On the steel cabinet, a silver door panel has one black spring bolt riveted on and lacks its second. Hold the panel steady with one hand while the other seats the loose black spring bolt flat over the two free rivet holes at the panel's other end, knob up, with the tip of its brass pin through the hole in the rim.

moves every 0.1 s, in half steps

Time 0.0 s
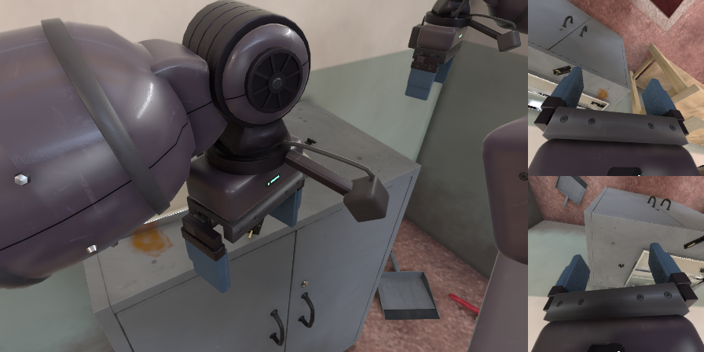C537 R575556398499600500436499423094e658525373 L496562305500600499436499423094e428538256

hold
R492502497500502500500 L496502504500504500500
R483506494500506500500 L489506511500510500500e499496494
R461514487500514500500 L475512525500524500500e497488488
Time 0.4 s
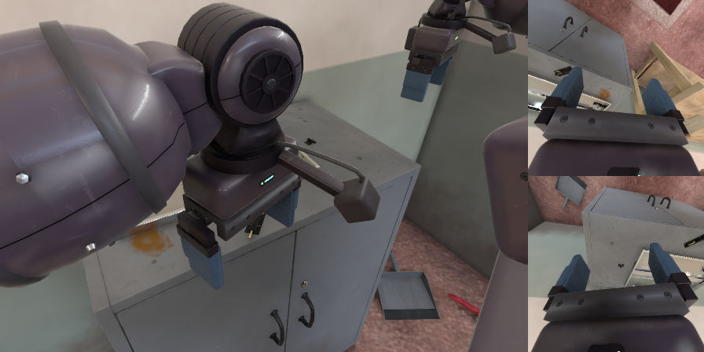C537 R572557397499600500433499425094e657525375 L494563307500600499432499427094e428538256

R440522479500524500500 L461516540500538500500e498482486
R419532470500532500500 L447522556500554500500e499500494
R401538464500536500500 L434528569502566500500e497526506
R392542461500540500500 L427534576502574500500e498540514
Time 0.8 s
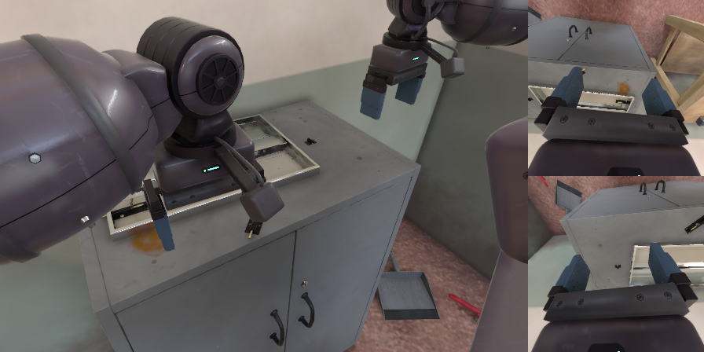C537 R553565390500600500417500444094e643526387 L482568320500600500407500462094e428539255

R388544459500542502500 L422540580500576502500
R390544459502542502500 L424538580500578502500
R392546459502542502464 L427538576502578500464
R392550461500542502500e376528546 L425542576502578500500
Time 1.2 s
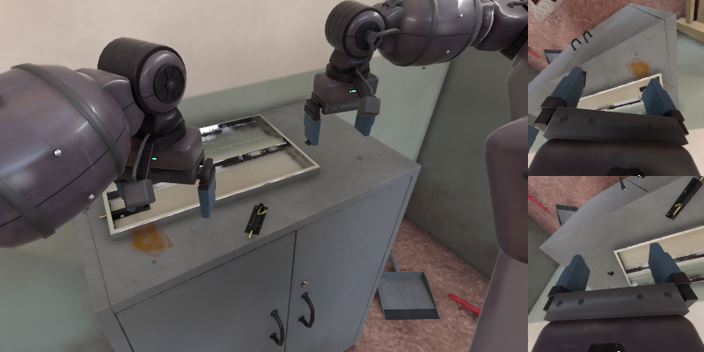C537 R532573382500600500405500469094e617531402 L468575335500600499401500512094e428547260

R393556463498542500500e375526534 L425548578502578502500
R397558466500542500500 L431550575502576502500
R403560465502540502500 L438546567502572502500
R415560468500536502500 L445548558500562502500
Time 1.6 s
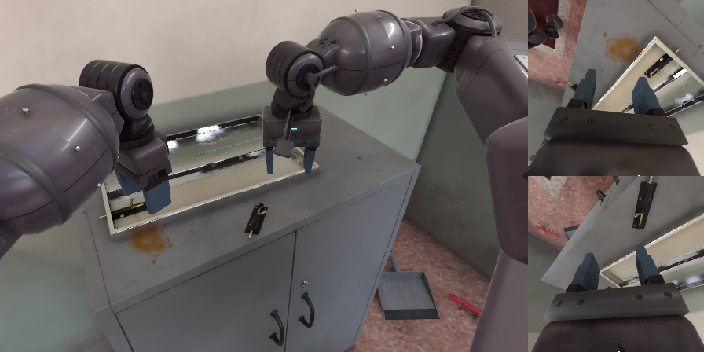C537 R508588373500600500400500503058e591538407 L451587352500600499427500568058e432553268

R428560478500532502500 L454548549500554500500
R448552484500526502500 L468542537502544500500
R463540486500520502500 L477530527502534502500
R477526493500514500500 L486520518502522500500
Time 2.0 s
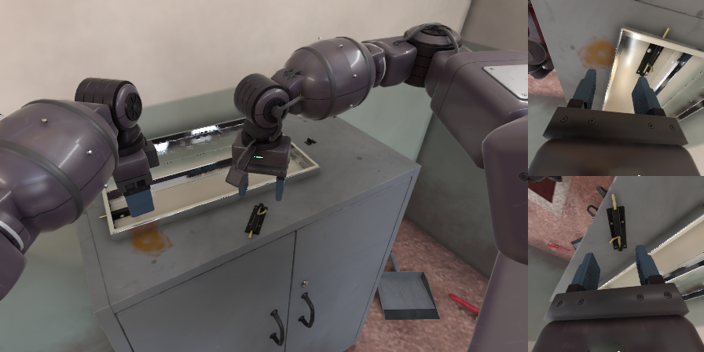C537 R497598369500600500402500521058e576545407 L444595360500600500451500587058e435557274

R486518498 L493514511500512500500
R494508499500502500500 L496508504
hold
L500500500502500500500
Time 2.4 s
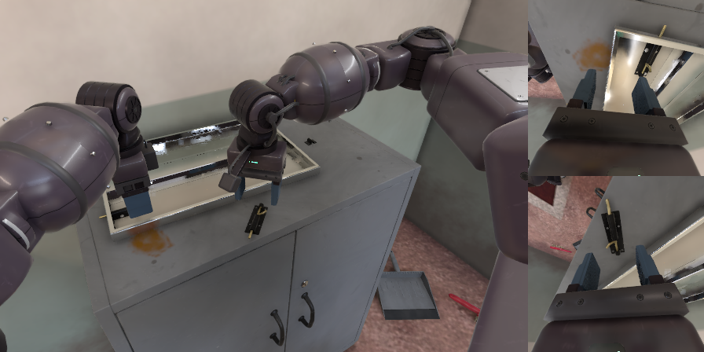C537 R496599369500600500403501523058e574546407 L443596361500600500454500589058e436558275

R500500500
hold
hold
hold
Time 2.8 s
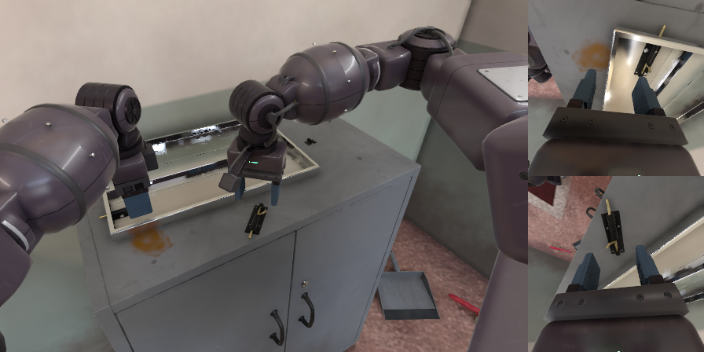C537 R496599369500600500403501523058e574546407 L443597361500600500454500589058e436558274

hold
R500500500500500500464 L500500500500500500476
R502502504 L502504498e498494498
R503504510 L502508496
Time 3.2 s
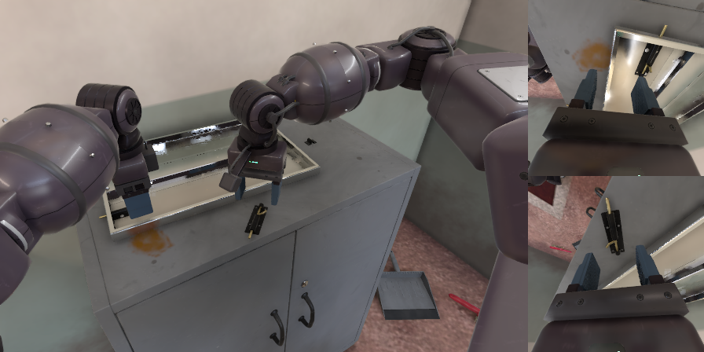C537 R496600369500600500403501523058e574546407 L443597360500600500454500589055e436558274

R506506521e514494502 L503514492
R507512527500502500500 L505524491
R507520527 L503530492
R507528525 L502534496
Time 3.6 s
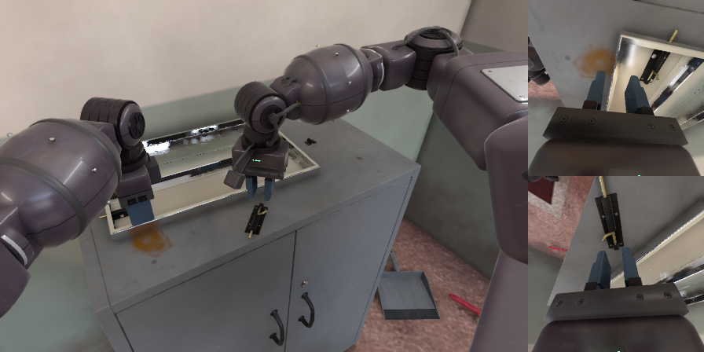C537 R497603375500600500403501524022e578546408 L444603359500600500454500589034e435560273

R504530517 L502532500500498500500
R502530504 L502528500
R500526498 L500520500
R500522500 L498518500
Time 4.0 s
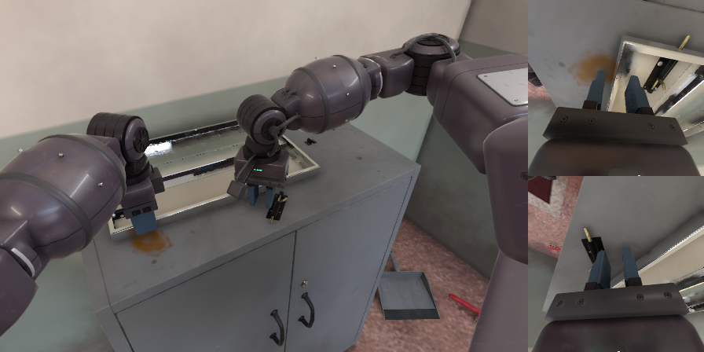C537 R498609376501600500403501524022e578549408 L444608359500600500453500588034e435563272

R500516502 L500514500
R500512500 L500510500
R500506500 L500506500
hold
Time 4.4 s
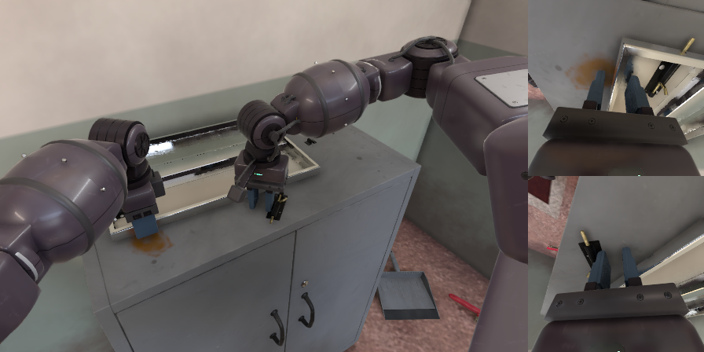C537 R498611376500600500403500524022e578551408 L444610359500600500453500588034e435565272

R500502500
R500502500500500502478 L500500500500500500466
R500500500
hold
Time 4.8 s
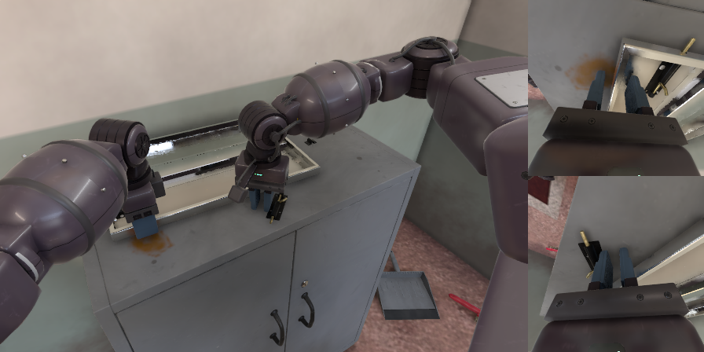C537 R498612376500600500403500524015e578551408 L444610359500600500453500588034e435565272

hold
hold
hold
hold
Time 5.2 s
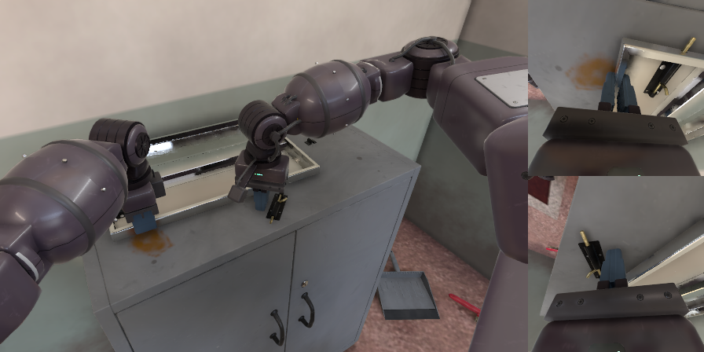C537 R498611376499600500403500524000e578551408 L444610359500600500453500589008e435565272

hold
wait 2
R500494500500500500517
R502484500
R506470503500502498500
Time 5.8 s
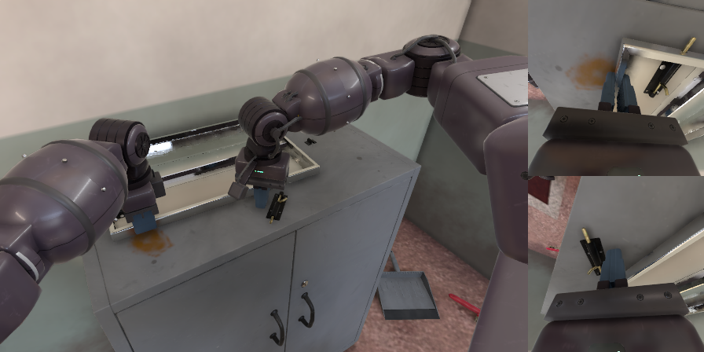C537 R498609376500600500403500524000e579550408 L444610359500600500453500589008e435565273

R515462510500504498500
R530470522500506500500
R547486532
R543506529500502500500
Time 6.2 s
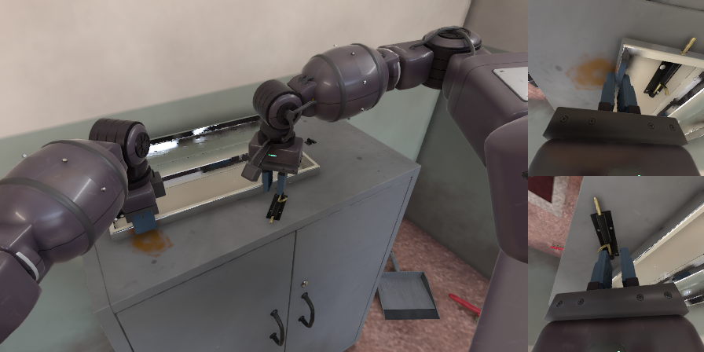C537 R505604382500600500404500527017e587546408 L444610359500600500453500589008e435565273

R528520521e532496502
R513530510e512502501
R504528502
R500522500
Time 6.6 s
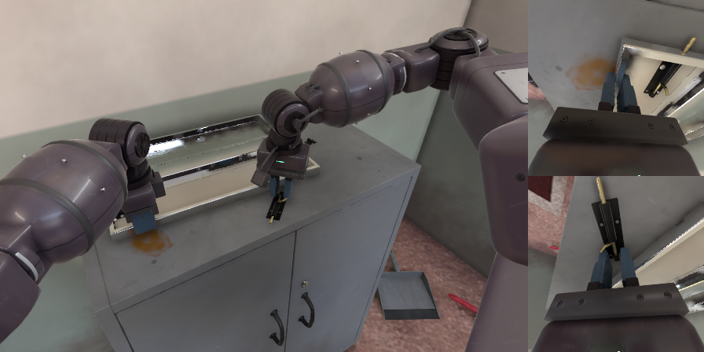C537 R508609383500600500404500527017e591547409 L444610359500600500453500589008e435565273

R500518500
R500510500
R498504500
hold
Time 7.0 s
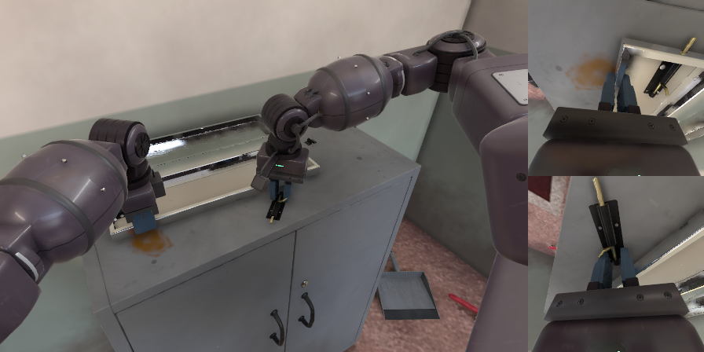C537 R508612383500600500404500527017e590548409 L444610359500600500453500589008e435565273

R500502500500500500483
hold
hold
hold
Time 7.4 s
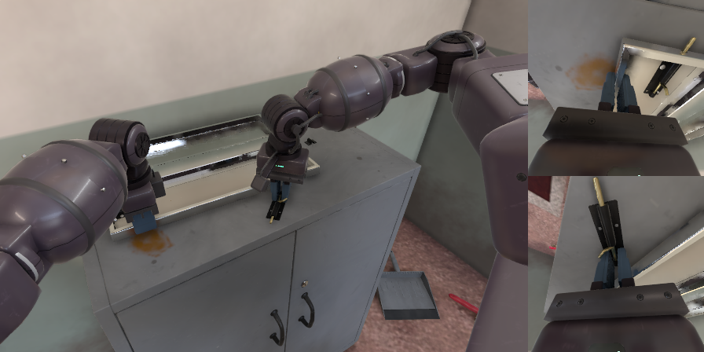C537 R508612383500600500404500527009e590548409 L444610359500600500453500589008e435565273

hold
hold
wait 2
R500488500
R500476500500506500500
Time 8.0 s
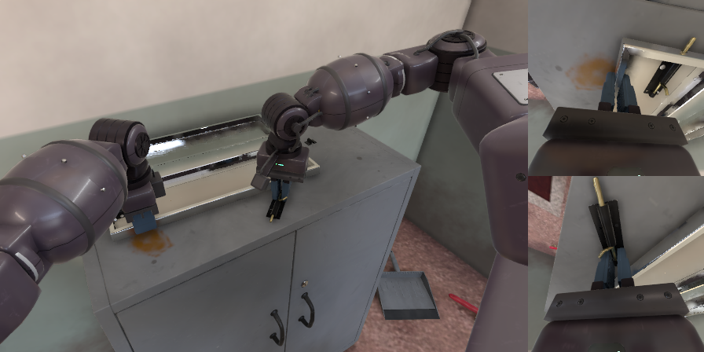C537 R508610383500600500404500528009e590548409 L444610359500600500453500589008e435565273

R500470502500530500500 L500502500
R502470504500558500500
R501476508500578500500 L500504500
R503484510500590500500e506488499
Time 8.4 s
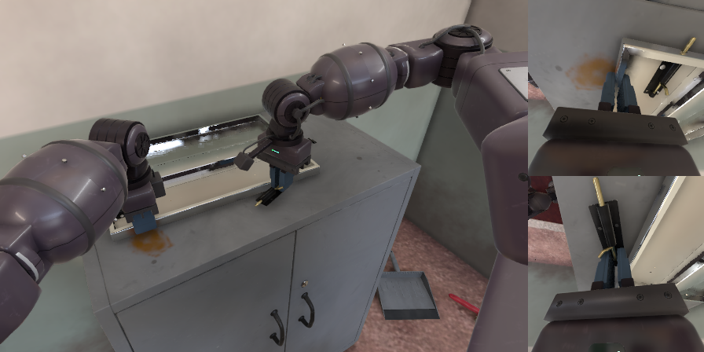C537 R508604385500600500427500568009e591545408 L444610359500600500453500589008e435565273

R505490513500596500500e508488499
R505494513500596500500e508492499
R503496512500596500500e508494499
R503496510500596502500e506496499
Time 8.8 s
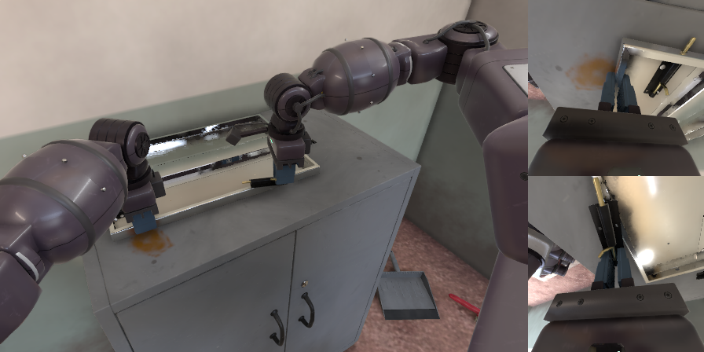C537 R509603387500600500482500598009e593544408 L444610359500600500453500589008e435565273

R503498510500596502500e508496499
R503500512500596500500e506496499
R503498512500596500500
R505500513500596500500
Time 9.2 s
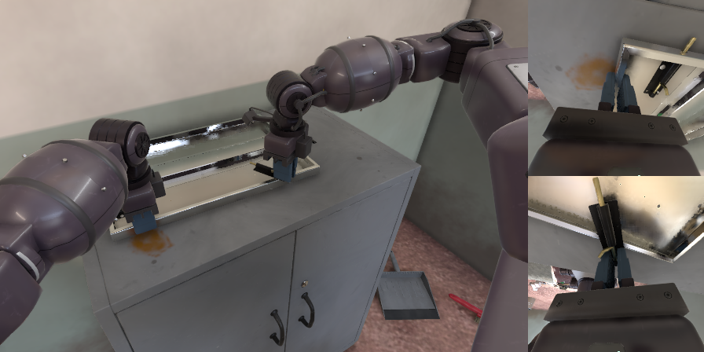C537 R510603390500600500559500580009e594543408 L444610359500600500453500589008e435565273

R503500512500596500500
R503500510500596500500
R503500510502596500500e504494500
R503500512502596500500e504488498
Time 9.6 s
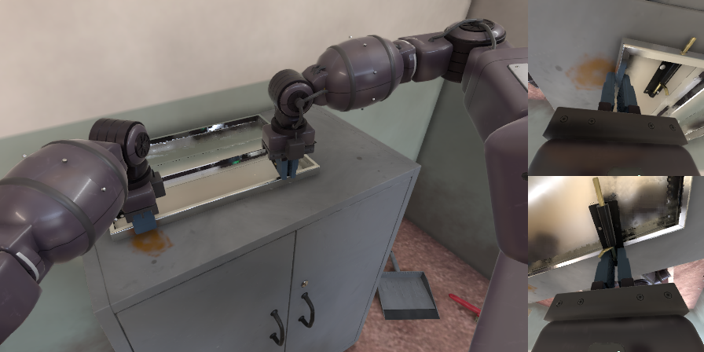C537 R511603392500600500598500521009e596543408 L444610359500600500453500589008e435565273

R503498512500596500500
R503498512500596502500
R504502515500594500500
R502500514500592500500
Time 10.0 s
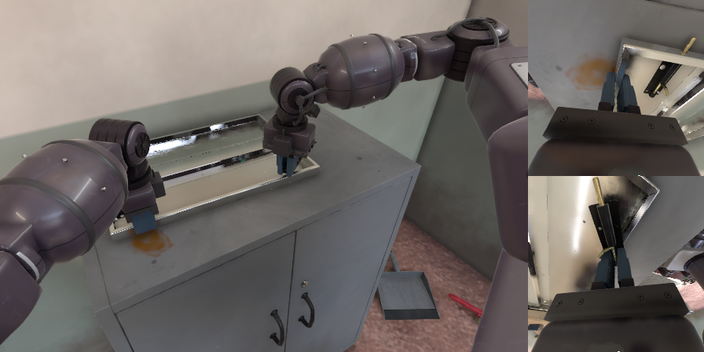C537 R511603395500600500587500451009e597542408 L444610359500600500453500588008e435565273

R504498515500584500500
R504500515500572500500e506490499
R504500515500556500500e506492499
R502498514500542500500
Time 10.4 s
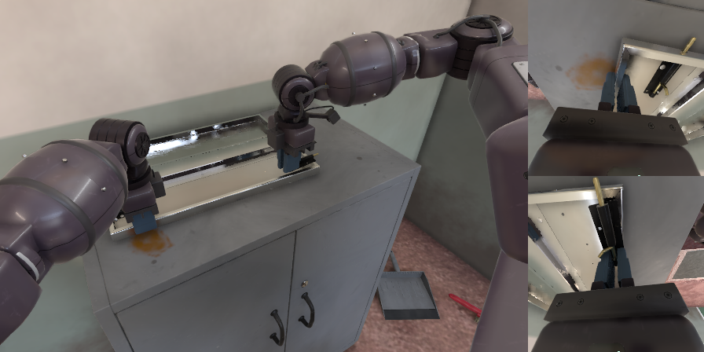C537 R512603398500600500553500415009e598541408 L444610359500600500453500588008e435565273

R503500512500526500500
R503502508500512500500
R502500504
R500500502
hold
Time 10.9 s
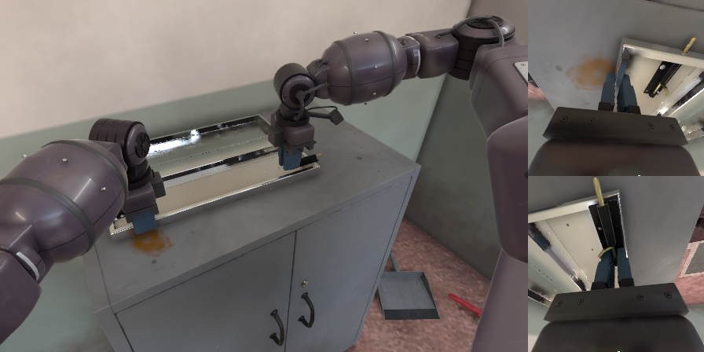C537 R513603400500600500546500411009e599541407 L444610359500600500453500588008e435565273

hold
hold
R489500507
R474500517
R452500531
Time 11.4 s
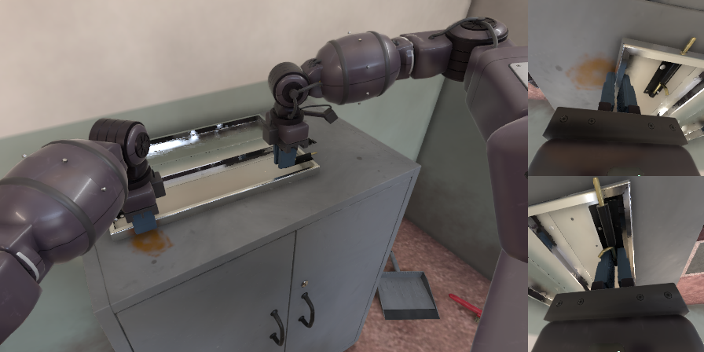C537 R509603403500600500546500411009e596542408 L444610359500600500453500588008e435565273

R439504537500498502500 L498504500
R448520530
R469534521
R489536511
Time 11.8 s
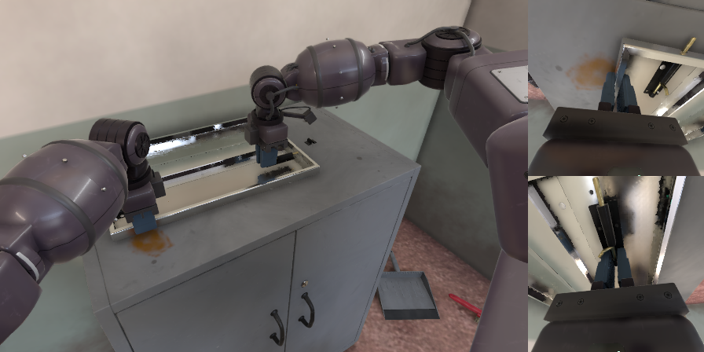C537 R500608408499600499547500412009e587546408 L444610359500600500453500588008e435565273

R499528506
R507518505
R511510507
R513504508
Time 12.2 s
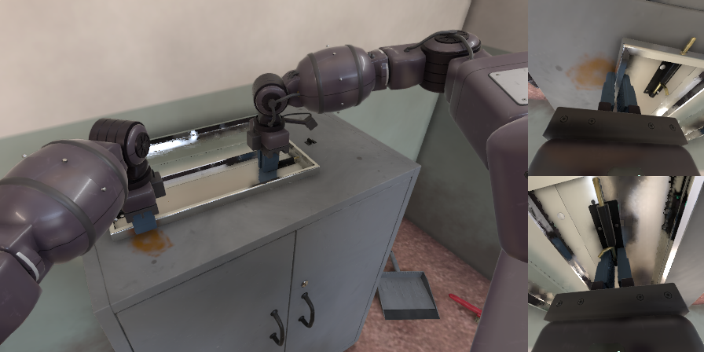C537 R502611410499600500547500411009e588548409 L444610359500600500453500588008e435565273

R515502508
R517502508e514490500
R517500508
R517500510
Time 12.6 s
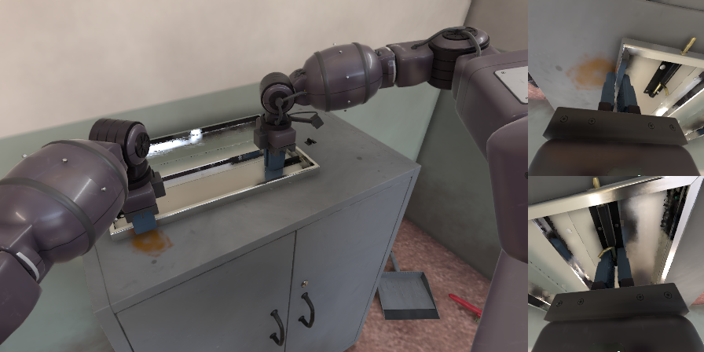C537 R505611411499600500547500412009e591546408 L444610359500600500453500588008e435565273

R515502510
hold
hold
R500500500
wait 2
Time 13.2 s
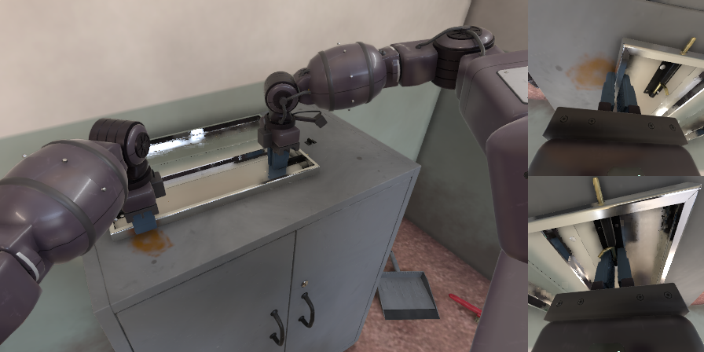C537 R507611412499600500547500412009e593546408 L444610359500600500453500588008e435565273

L498502500
R498500500500500500510 L498500500500500500510
R498498500500500500509
hold
R500500500
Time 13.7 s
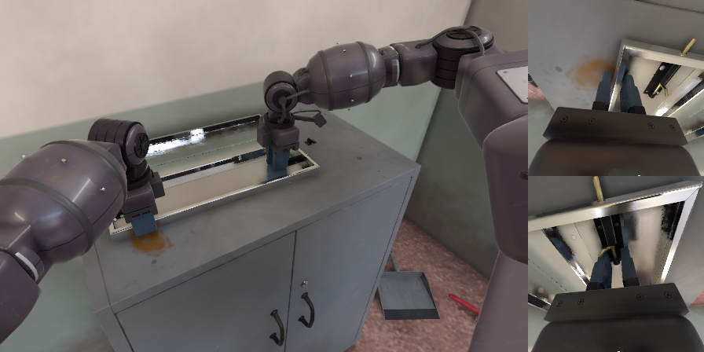C537 R507611412499600500547500412018e593546408 L444610359500600500453500588018e435565272

R502500500500500500540 L502498500500500500540
R502490500500500500540 L502490500500500500540
R500472500500500500540 L500478500500500500540
R502444500500500500540 L498458498500500500538
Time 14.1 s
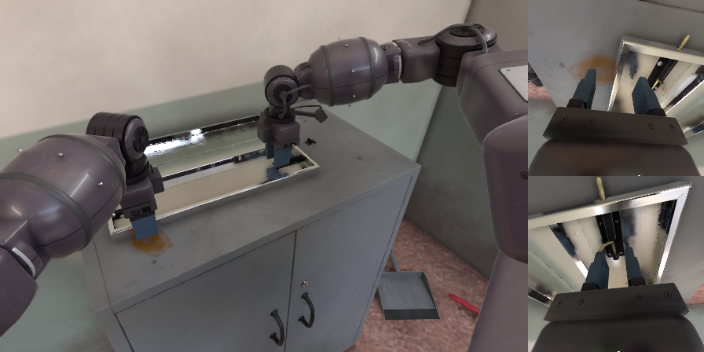C537 R507608412499600500547500411028e594545408 L444608359500600500453500589058e435563272

R510424499500500500540 L495442491
R537418494500500500540 L483432470
R566422489500500498528 L472436448e470462450
R580438487 L467452440
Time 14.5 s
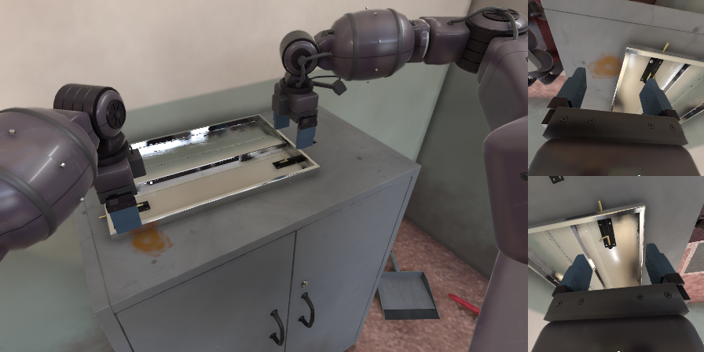C537 R517589411499600500547501412085e603538407 L440593351500600500453500588085e431556267

R578458487 L470468444
R559476493 L479484459
R537486494 L487490476
R516494498 L493496491
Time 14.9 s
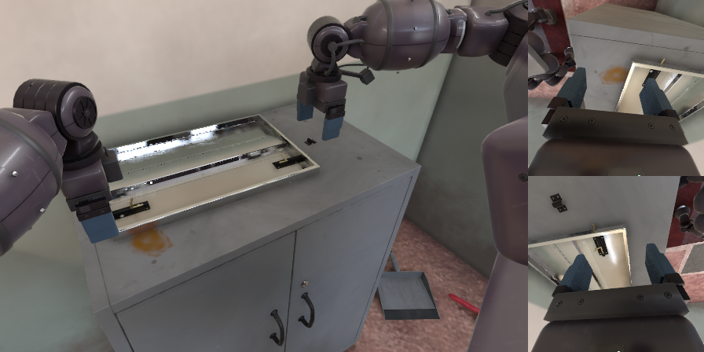C537 R528584409499600500547501412085e616534403 L436589343500600500453500589085e427554258

hold
L500500500
hold
hold
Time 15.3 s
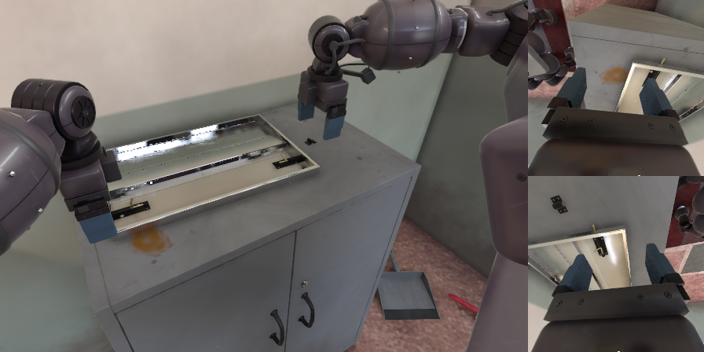C537 R528584409499600500547500412085e616534403 L435589343500600500453500589085e427554257

hold
hold
hold
hold
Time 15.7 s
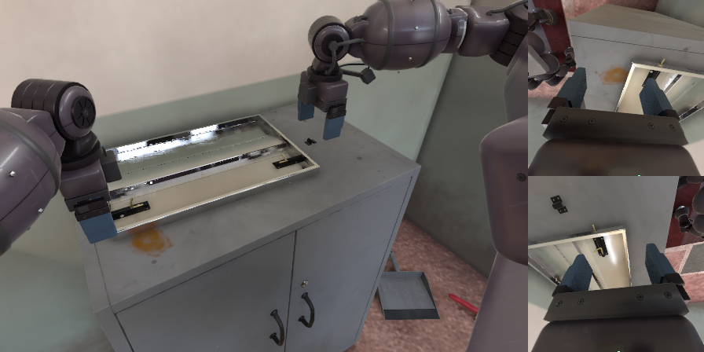C537 R528584409499600500547500412085e616534403 L435589343500600500453500589085e427554257

hold
hold
hold
hold
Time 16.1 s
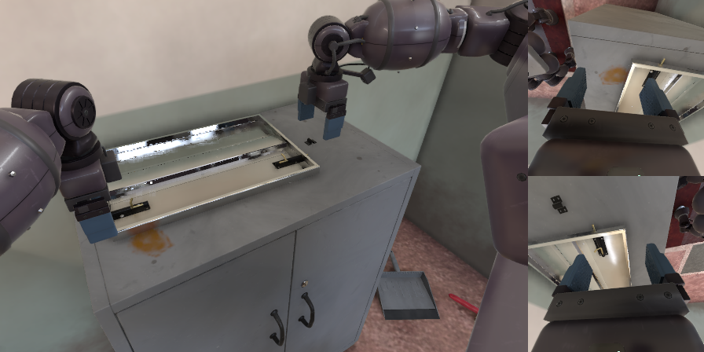C537 R528584409499600500547500412085e616534403 L435589343500600500453500589085e427554257

done
